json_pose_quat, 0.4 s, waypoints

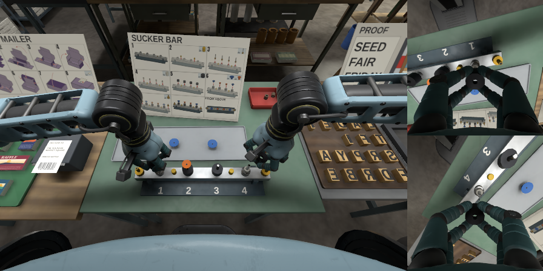R 319 -158 142, 0 -1 -100, 77 64 0, 8, tips 19 -12 129, 19 12 129, -19 10 129, -19 -12 130. L 310 138 134, 0 1 -100, 22 97 1, 6, tips 19 11 129, 19 -11 129, -19 -12 129, -19 11 129. Base. Head 0 57. Camera 123 0 561, 54 0 -84, 0 -100 0
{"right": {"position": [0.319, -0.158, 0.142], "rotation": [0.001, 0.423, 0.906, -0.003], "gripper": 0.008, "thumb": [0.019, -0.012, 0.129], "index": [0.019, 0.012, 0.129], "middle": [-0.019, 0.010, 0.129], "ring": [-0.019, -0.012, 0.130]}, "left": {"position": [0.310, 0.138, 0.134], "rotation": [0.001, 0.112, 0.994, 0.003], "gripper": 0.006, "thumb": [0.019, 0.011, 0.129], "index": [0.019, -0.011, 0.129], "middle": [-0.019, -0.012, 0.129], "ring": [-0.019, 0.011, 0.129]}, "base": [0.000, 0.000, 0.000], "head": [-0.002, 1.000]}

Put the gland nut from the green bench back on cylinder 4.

{"right": {"position": [0.310, -0.131, 0.135], "rotation": [0.000, 0.198, 0.980, 0.001], "gripper": 0.000, "thumb": [0.019, -0.007, 0.127], "index": [0.019, 0.002, 0.125], "middle": [-0.019, -0.001, 0.124], "ring": [-0.019, -0.001, 0.125]}, "left": {"rotation": [0.003, 0.113, 0.994, 0.003], "gripper": 0.000, "thumb": [0.018, 0.007, 0.128], "index": [0.019, 0.000, 0.125], "middle": [-0.019, -0.001, 0.124], "ring": [-0.019, -0.001, 0.125]}, "head": [-0.004, 1.000]}
